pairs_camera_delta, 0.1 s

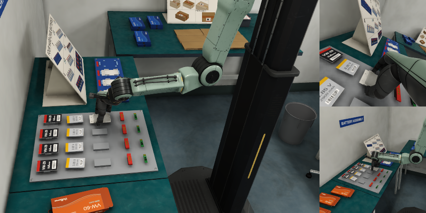R -262 43 1407, -34 79 51, -22 -59 78, 31, tips 20 21 148, 20 91 149, 8 53 86, -13 49 76. Base. Camera 911, 9 -80 -59

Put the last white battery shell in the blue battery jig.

position x=+0 y=+0 z=+0 grip=-15 thumb thumb_x=+0 thumb_y=+4 thumb_z=+0 index index_x=+0 index_y=-4 index_z=-1 middle middle_x=+0 middle_y=+0 middle_z=-4 ring ring_x=+0 ring_y=+0 ring_z=-2 | base forward=+0 left=+0 turn_left=+0.0
